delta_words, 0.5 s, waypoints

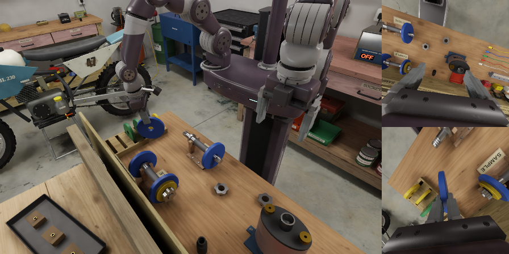R -209 540 744, 14 99 6, 5 5 -100, 14. L 197 333 414, 0 100 0, 71 0 -70, 94. Base. Camera 1554, -3 62 78, 100 5 0

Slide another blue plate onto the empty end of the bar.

R right 113 down 49 away 34 ccw 34 tipright 8 close 14 L right 0 tipaway 0 B500500500
